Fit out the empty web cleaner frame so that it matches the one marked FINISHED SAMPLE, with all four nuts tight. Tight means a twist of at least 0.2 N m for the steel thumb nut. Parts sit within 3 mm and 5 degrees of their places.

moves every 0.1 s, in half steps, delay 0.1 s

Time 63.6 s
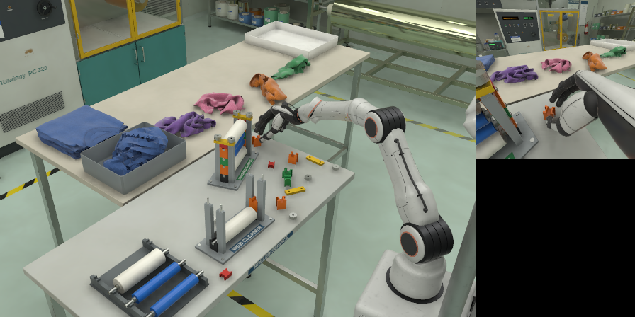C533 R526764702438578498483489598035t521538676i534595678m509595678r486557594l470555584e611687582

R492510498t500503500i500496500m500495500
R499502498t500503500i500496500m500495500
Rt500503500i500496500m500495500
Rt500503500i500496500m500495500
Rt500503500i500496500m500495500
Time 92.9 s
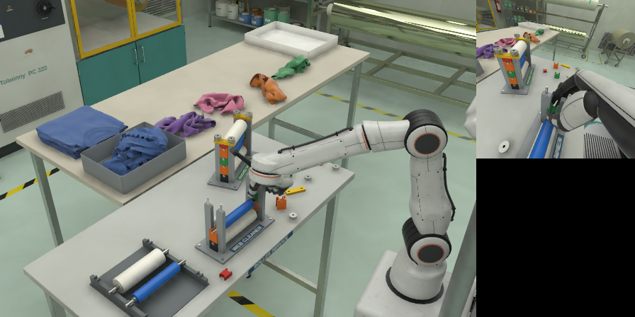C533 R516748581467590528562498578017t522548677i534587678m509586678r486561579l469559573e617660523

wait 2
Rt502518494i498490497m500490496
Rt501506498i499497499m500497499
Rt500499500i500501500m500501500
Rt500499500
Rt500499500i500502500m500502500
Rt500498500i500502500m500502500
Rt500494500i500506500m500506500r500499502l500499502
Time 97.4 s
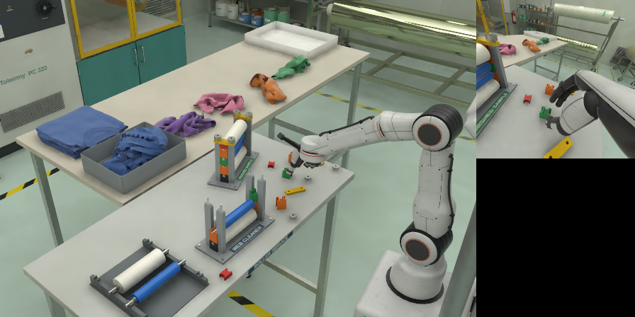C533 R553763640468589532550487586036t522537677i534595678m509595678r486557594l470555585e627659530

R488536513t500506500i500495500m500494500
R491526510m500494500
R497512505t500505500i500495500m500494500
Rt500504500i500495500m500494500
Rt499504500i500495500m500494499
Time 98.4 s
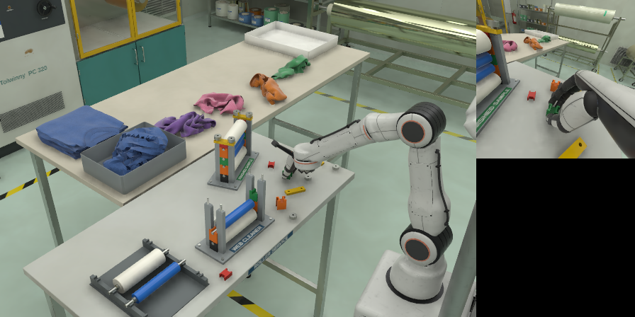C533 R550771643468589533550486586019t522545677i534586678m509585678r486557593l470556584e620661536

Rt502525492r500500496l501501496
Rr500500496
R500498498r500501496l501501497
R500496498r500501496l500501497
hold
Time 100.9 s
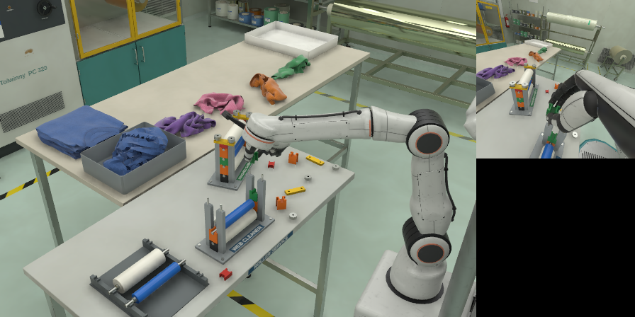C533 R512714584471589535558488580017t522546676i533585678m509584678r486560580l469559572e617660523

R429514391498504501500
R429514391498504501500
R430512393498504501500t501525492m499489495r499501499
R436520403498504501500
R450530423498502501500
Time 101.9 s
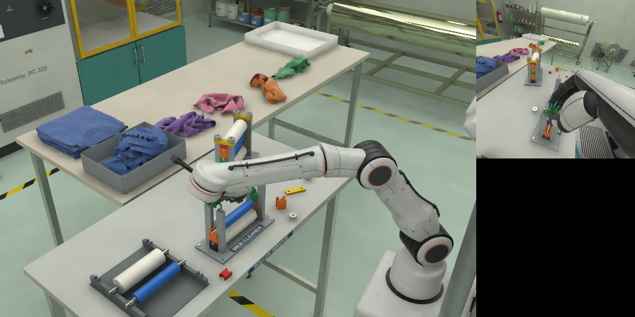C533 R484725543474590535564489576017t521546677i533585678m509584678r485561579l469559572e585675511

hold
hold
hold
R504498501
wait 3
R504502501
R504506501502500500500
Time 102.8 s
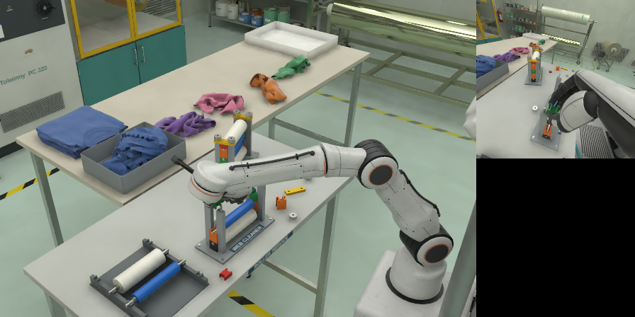C533 R484726543473590534564490576017t521546677i533585678m509584678r485561579l469559572e585675511

R504512501
R502518500
R502526500
R504538501
R504554501
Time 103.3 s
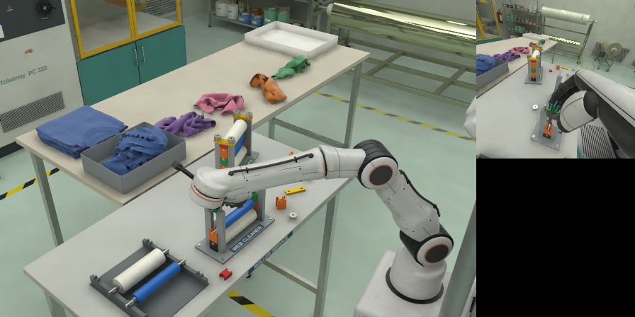C533 R484730543473590535564489576017t521546676i533585678m509584678r485561579l469559572e585675511

R504564501
R504558501
R504542501
R504526501
R504514501
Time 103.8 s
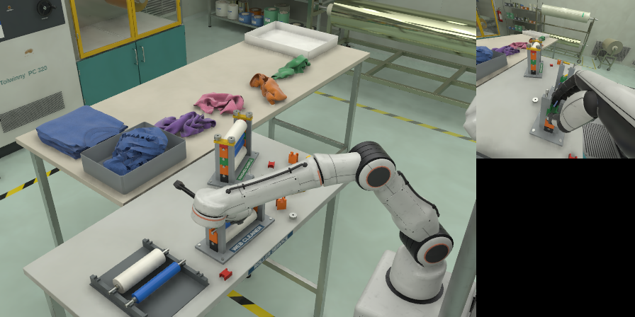C533 R484745543473590535564489576017t521546677i533585678m509584678r485561579l469559572e584676511

R502506500
hold
hold
hold
Rt500513497i500495499m500494498
Rt499500500i500499500m500499500l500500501
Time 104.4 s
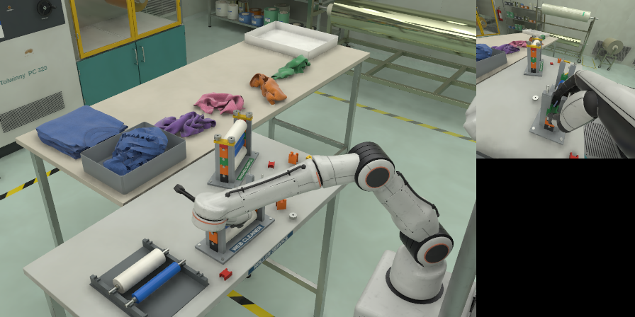C533 R484748543473590535564489576017t521546677i533585678m509584678r485561579l469559572e583677511

Rt500499500i500501500m500501500l500500501
Rt500499500i500502500m500502500l501500500
Rt500499500i500503500m500502500l501500500
Rt500498500i500503500m500503500
Rt500495499i500506500m500507499r500498505l501498503
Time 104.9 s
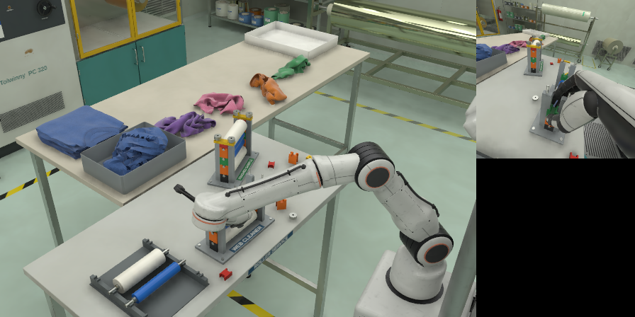C533 R484748543473590535564489576023t521543677i533588678m509587678r485561579l469559572e584676511

Ri500504500l500498504
Rt500498500i500503500m500504500r500498510l501497508
Rr500499507l501499505
Rr500500505
Rr500500503l501500502
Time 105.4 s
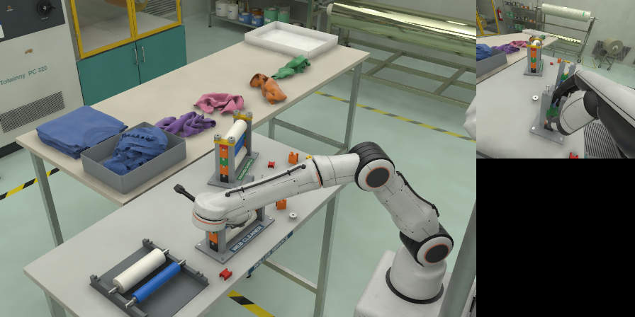C533 R484748543473590535564489576033t521539677i533593678m509594678r485558589l469556580e583676511

Rr500500503l500500502
Rl500500502
Rr500499502l501500502
R504484501t500496500i500504500m500504500l501500502
R504462501
R502432500r500500501l500499501
R502404500
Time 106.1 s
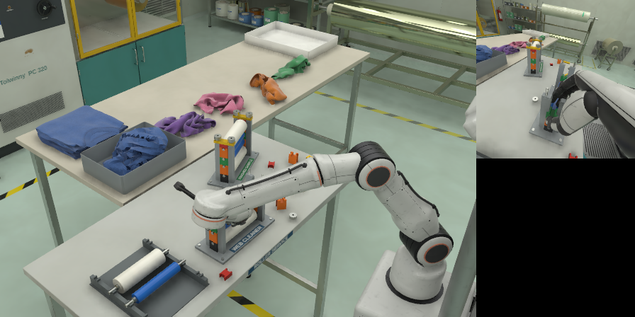C533 R485744543473590535564489576039t521536677i533596678m509597678r486557593l470556584e584676511

R496392493499492498500
R482398481498478493500l501500500
R468430465499462489500
R457476452500448485500
R450516444500440484500
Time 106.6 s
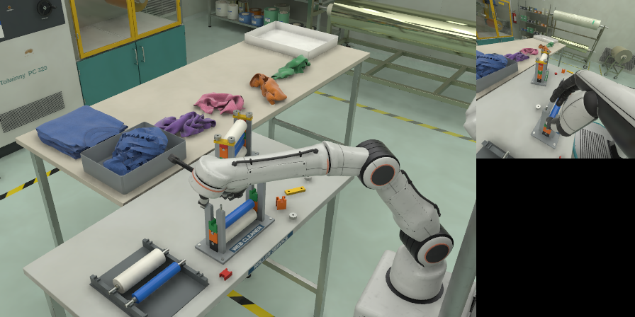C533 R481720538473592529550488586041t521535677i533597678m509598678r486557594l470555585e586675510

R449542441500438484500
R449556441502440484500
R448562439506438485500
R448562437508436486500
R450562438508436486500
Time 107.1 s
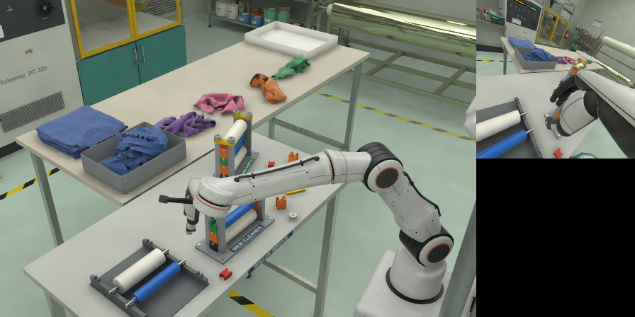C533 R466731522477596517495481598041t521535677i533597678m509598678r486557594l470555585e587675507

R450564438509438488500
R451562440511440490500
R455558443510442492500
R463548451510450494500
R473538462507462498500
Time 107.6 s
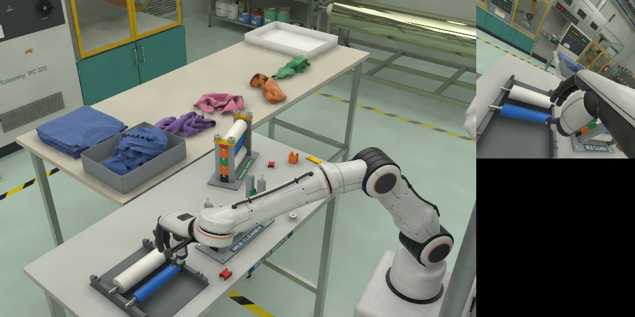C533 R453748506482597516442476578041t521535677i533597678m509598678r486557594l470555585e585677504

R484526473504474499500
R491512485502484500500
R498504493
hold
hold
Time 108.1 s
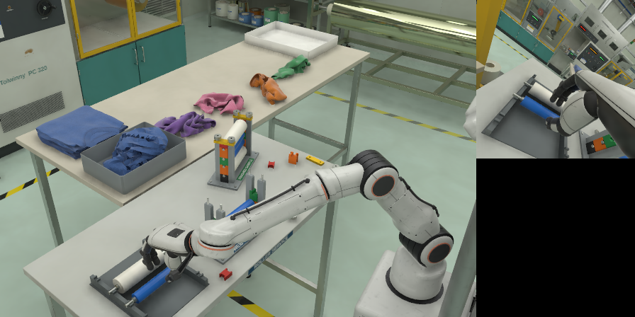C533 R448754500481597517426474562041t521535677i533597678m509598678r486557594l470555585e584678504

hold
hold
R493512502
R483528504
R480544505
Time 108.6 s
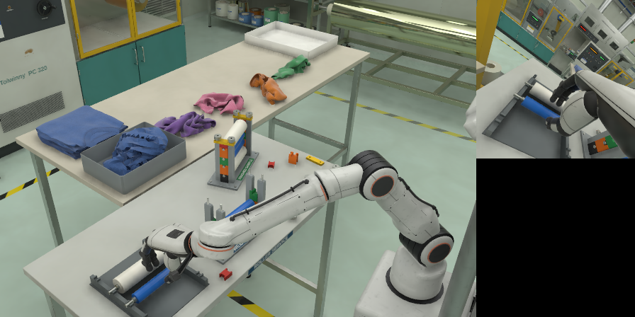C533 R447756500480597517426474562041t521535677i533597678m509598678r486557594l470555585e583678504

R486546507501500502500t501504500i500498500m500497500
R492538506t501506500i500496500m500495500
R497526505500500502500i500496500m500495500
R499512504t500505500i500496500m500495500
Rt499500500i500496500m500495500
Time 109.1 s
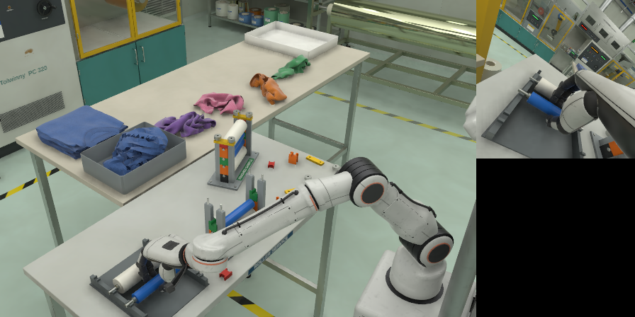C533 R443766501480596517426474562031t522540677i533593678m509593678r486557594l470555585e578683503

Ri500496500m500495500
R504498501t500500499i500495500m500500499
Rt501508498i500499499m500497498r500500499
Rt502519495i499495498m500493497r500500496l500501497
Rt502527492i498490496m500488495l501500496
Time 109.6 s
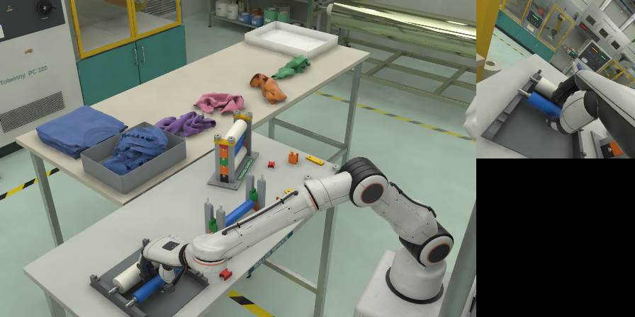C533 R443767501480596517426474562028t521541676i534590678m509590678r486557594l470555584e578683503

Rt502528491i498488496m499486495r500500496l501501496
Rt502527492r500500496l501501496
Rr500500496
R501494502r500501496l500501497
Rr500501496l500501497
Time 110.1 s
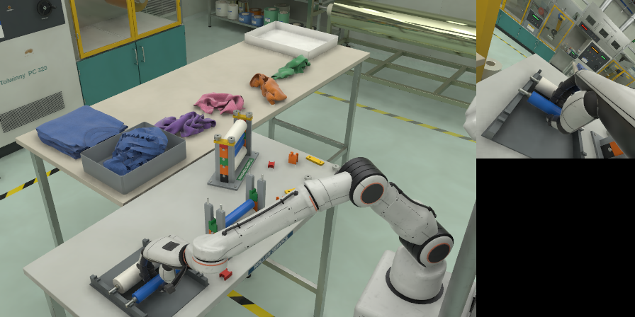C533 R443767501480596517426474562026t521543676i533590677m509590678r486557587l470557578e578683503

R502494500
Rr500501496l500501497
hold
Rr500501497l500501497
R504482501
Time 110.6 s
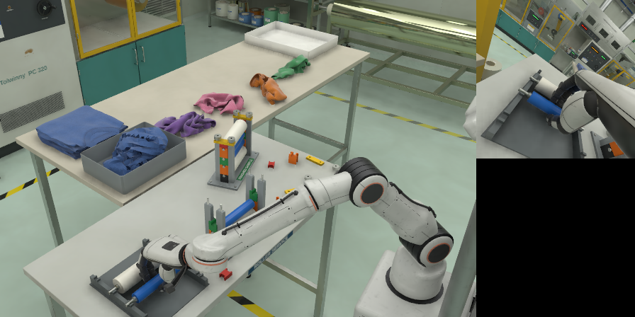C533 R443766501480596517426474562026t521542676i533590677m508590678r486558582l469559574e578683503

R504458501r499502498
R510426509
R523398524499500498500
R538382539497500497500
R547380549495500495500
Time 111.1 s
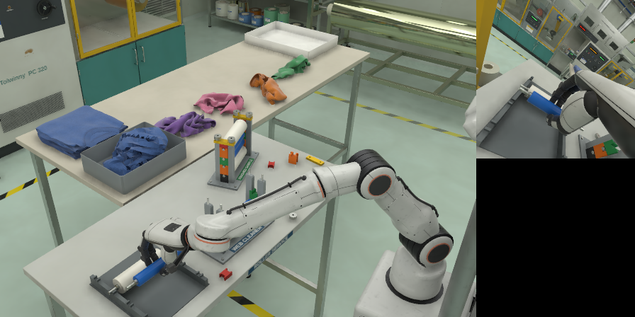C533 R446750505480597517426474562026t521543676i533590677m508590678r485560580l469559572e583678505

R551384552495500495500
R552386557495500495500
R558396563496500493500
R569414576494500490500
R581442587494500490500
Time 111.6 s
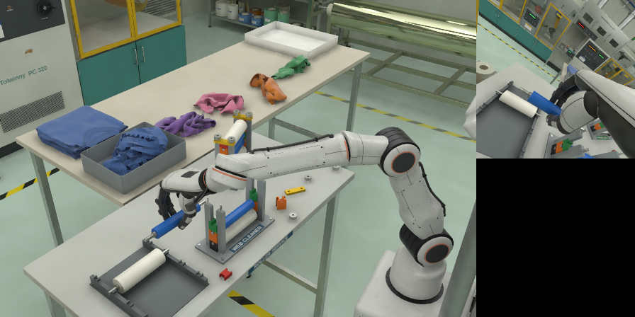C533 R460721520485598512425481563026t521543676i533590677m508590678r485560580l469559572e598667513

R587468595494500490500
R591486598492500490500
R591496598492502490500
R592502600492502490500
R592506600492500490500
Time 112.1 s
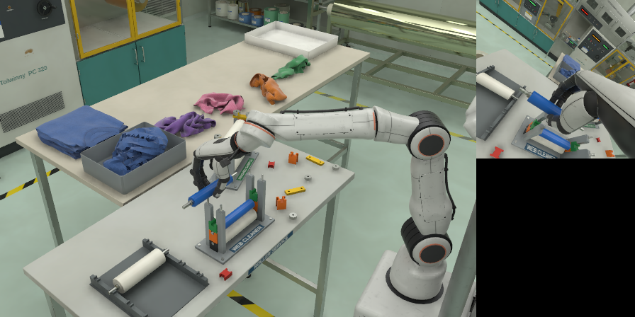C533 R484716545493600505423492564026t521543676i533590677m508590678r485560580l469559572e618660521

R578520584494500490500
R555544560498500493500
R531556533500502494500
R513546512
R505526503
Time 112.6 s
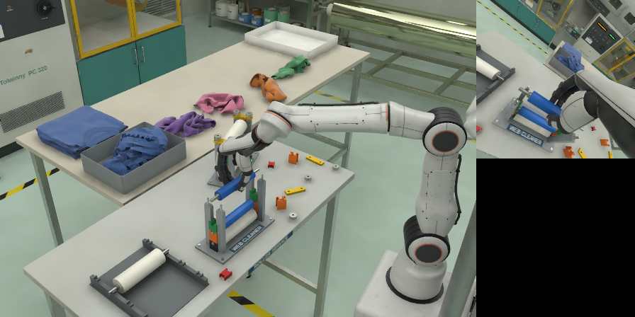C533 R499726562499600500423499564026t521543676i533590677m508590678r485560580l469559572e629659523

hold
hold
R502496499
hold
hold
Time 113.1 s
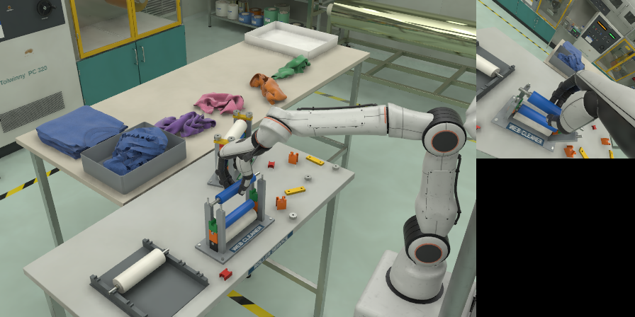C533 R499729562499600501423499564026t521543676i533590677m508590678r485560580l469559572e629659523

hold
R502498500
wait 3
R502502500500496502500t501527492r500501499
R502510500498492501500
R502532500
R502554500
R502558499500500502500
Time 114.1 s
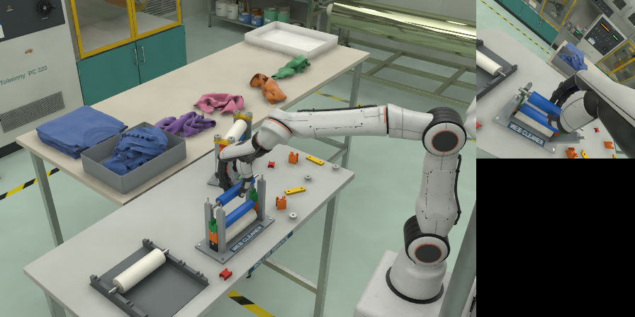C533 R499732562499600500421499561026t521543677i533590677m508590678r486561579l469559572e629659523

R502546499
R502530500
R502520500
R502512500
R504508501
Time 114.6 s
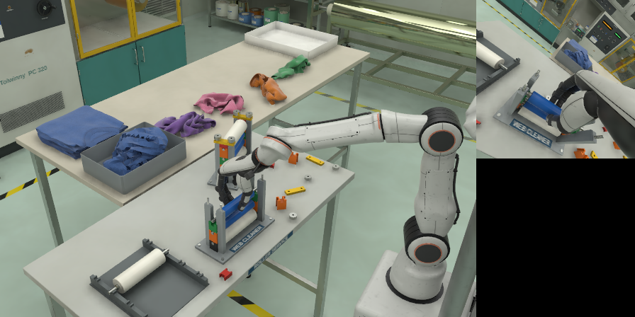C533 R499744562498600499421499562026t521543677i533590677m508590678r486561579l469559572e627659524

R504508501
R502508500
hold
hold
hold
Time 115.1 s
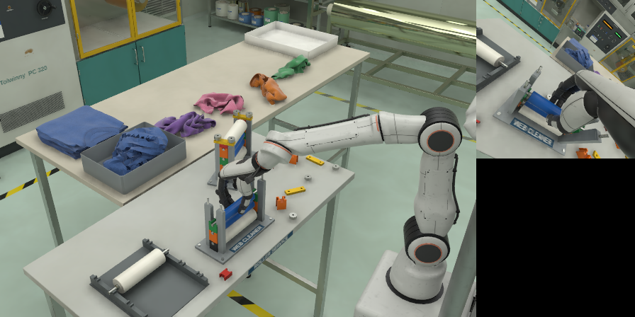C533 R499747562498600500421499562026t521543677i533590677m508589678r486561579l469559572e627659524

R502498500t500514497i499494499m500493498
Rt500499500i500499500m500499500
Ri500501500m500501500
Rt500499500i500502500m500502500
Rt500499500i500502500m500502500
Rt500498500i500503500m500503500
Rt500494500i500506500m500505500r500498505l501498505
Rt500496499i500504500l500498505
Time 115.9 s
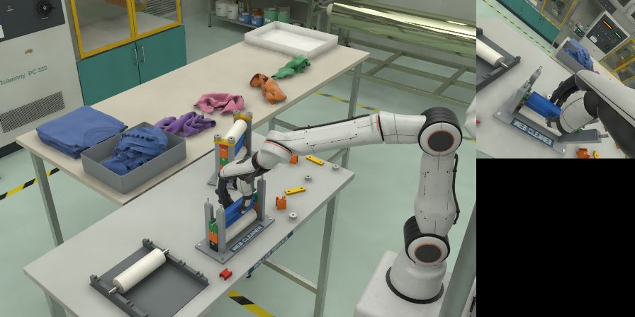C533 R499747562498600500421499562033t521539677i533594678m508593678r486561579l469559572e627659524

Rr500498510l501498508
Rr500499507l501499506
Rr500500505l500500504
Rr500500503l500500502
Rr500500503l500500502
Ri501500500
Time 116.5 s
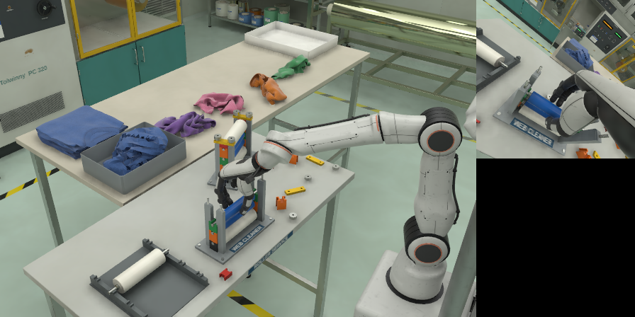C533 R499747562498600499421499562040t521535676i533597678m508597678r486558591l469557582e627659524

Rr500499502l501500502
R502486500i500501500m500499499l501499502
R502464500t500504500i500499500m500497499r500499500l501499500
R502430500t500501500m500499500r500500501l500499500
R504400501t500502500i500499500m500499500r500500499
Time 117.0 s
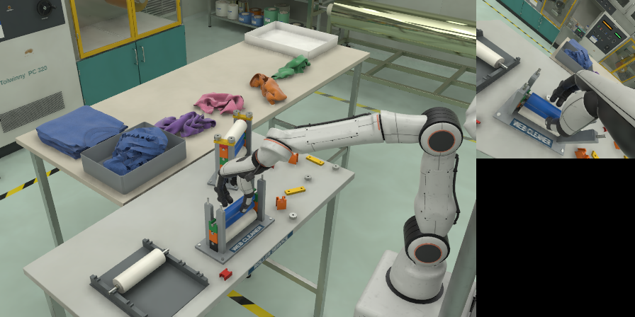C533 R499744562498600499421499562039t521536676i534597678m508595677r486557594l470556585e628659523

R519392513498508501500t500508498i499496499m500496499r500501497l500501498
R549406535493522504500t500501500i499500500m500499500r500500499l501500500
R578432557489534510500t500504500i500498500m500498500r500500499l501500499
R599460573488542513500t500496502i501501501m500503501r500500502l501500502
R604496576488544513500t500497501l500500501
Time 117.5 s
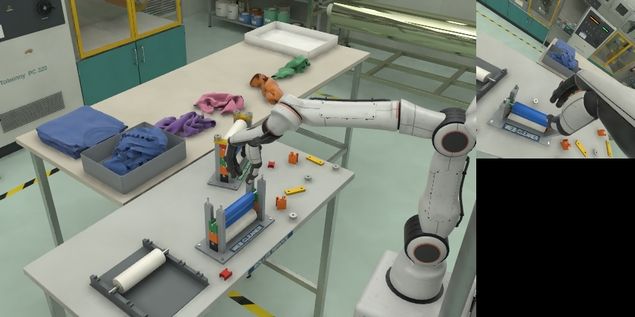C533 R508720568493600496431499572032t522541676i533595678m508593677r486557592l470555583e638658521

R599532573488542513500
R589568564491538512500
R579592555496534509500
R569606547498530508500
R565610544498528510500
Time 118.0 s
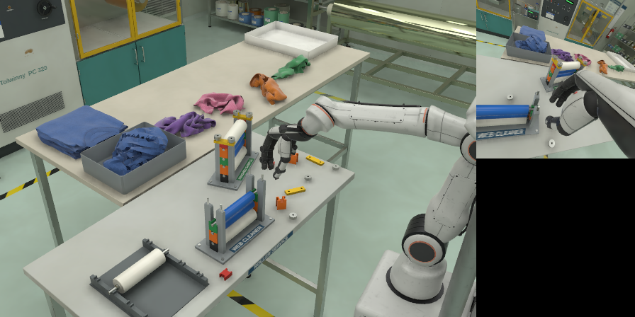C533 R531730586477597491461500592036t521538677i534595678m508595678r486557594l470555584e652660513

R560600538498526510500
R552584532500524506500
R541566525501518504500
R528546518501512502500
R516526510501508502500
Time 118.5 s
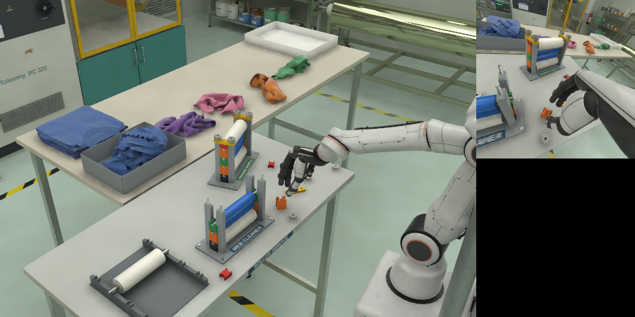C533 R544754595467594494482500598036t521538677i534595678m508595678r486557594l470555584e653661509

R507512504500504500500
hold
hold
hold
hold
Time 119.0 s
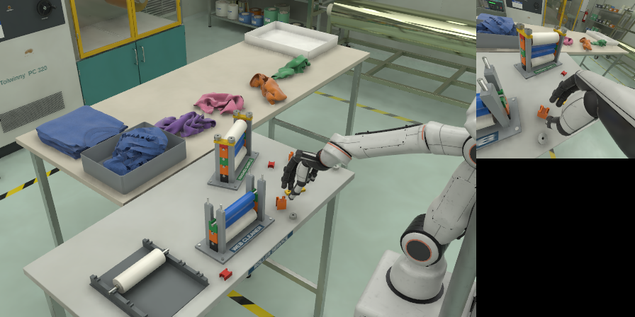C533 R546758597466594495485500599036t521538677i534595678m508595678r486557594l470555584e653661509

hold
R500500502
hold
R500500500
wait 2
R487512503
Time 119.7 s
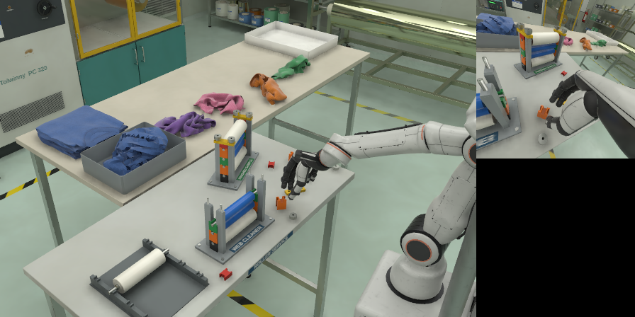C533 R546758597467594495485500599036t521538677i534595678m508595678r486557594l470555584e653661509

R476526504
R472538503
R479542501t500504500i500496500m500497500
R486538498t500506500i500494500m500495500
R492528498i500494500
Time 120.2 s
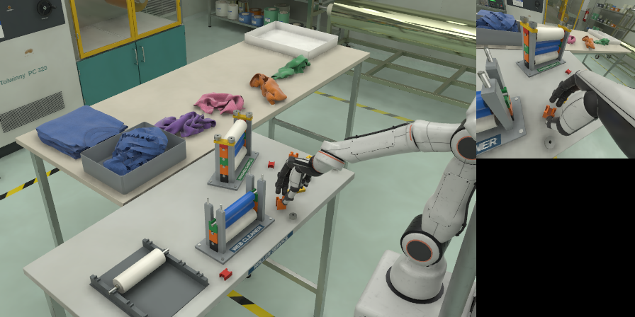C533 R541765597467594495485500599035t521538677i534594678m508595678r486557594l470555584e646659515

R496512499t500505500i500494500m500495500
Rt500504500i500494500m500495500
Rt500504500i500494500m500495500
Rt500500499i500499500m500495500
R502500500t501509497i499495498m500497498r500500499l501500499
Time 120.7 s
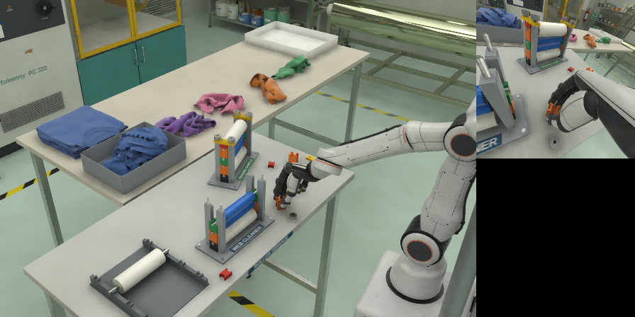C533 R540769597467594495485500599021t521545677i534586679m508587678r486557594l470555584e643659517

Rt502519494i498491496m500493496r500500496l501501496
Rt502527492i497488496m500491495
Rm500490496r500500496l501501496
R500496500i498488496r500500496l501501497
R498478500502502500500t502523492r500500496l501501497
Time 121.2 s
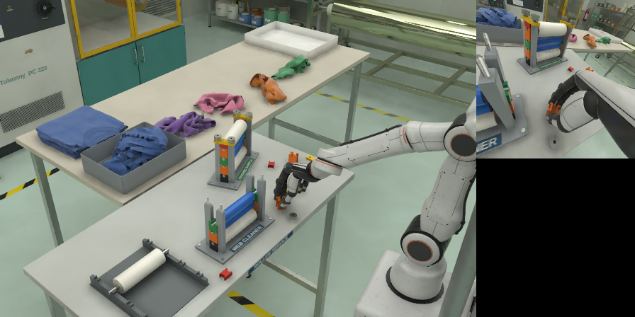C533 R540769597467594495485500599017t521547676i533585678m509586677r486557590l470556580e643659517

R497454497502504500500m499489495r500501496l500501497
R488424491500514500500r500501496l500500497
R479402484498524500500r500501496l500501497
R471390478498530500500
R467388477500532500500r499501497l500501497
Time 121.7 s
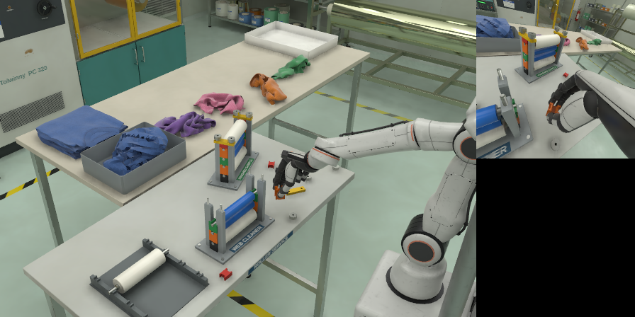C533 R537754596466594499496499600017t521547676i534585678m509586677r486558583l470558575e649659515

R465386476500534500500
R465390476498534500500
R461400474498536500500r500502499l500501499
R460420471499540498500
R453446467498548500500
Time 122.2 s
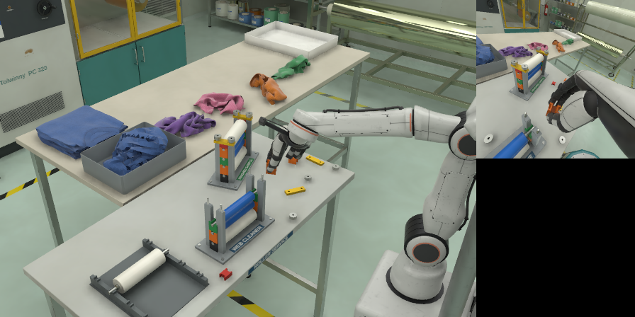C533 R529725590467594511528499596017t521547676i534585678m509586677r486559580l469559572e643658520

R449476466498550500500
R454508470498544500500
R465528476500534500500
R481534487500520500500
R493528496
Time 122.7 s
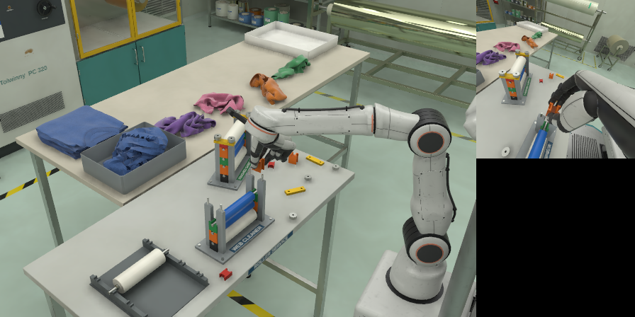C533 R517720582474594523564499577017t521547676i534585678m509586677r486560580l469560572e618660524

R502516500
hold
hold
hold
hold
